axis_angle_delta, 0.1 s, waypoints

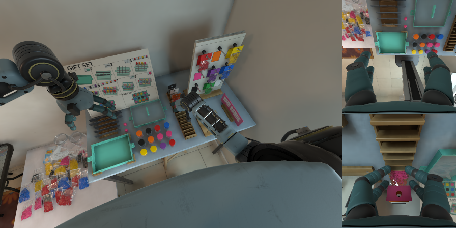R 515 -210 57, 50 0 -87, 0 100 0, 26, tips 19 -23 129, 19 19 129, -19 30 131, -19 -31 131. L 414 156 312, 0 0 -100, 0 -100 0, 112, tips 19 66 131, 19 -66 131, -19 -66 131, -19 66 131. Base. Camera 117 -21 722, 47 -16 -87, -32 -95 0

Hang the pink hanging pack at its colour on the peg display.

right position: 0.0 -0.1 1.2; rotation: 0.48 -0.88 0.03 0.2; gripper: 4.6; thumb: 0.0 -0.8 0.2; index: 0.0 1.2 0.2; middle: 0.0 0.1 0.0; ring: 0.0 0.0 0.0
left position: 0.0 0.0 0.0; rotation: 0.18 -0.98 -0.02 0.1
base: 0.0 0.0 0.0
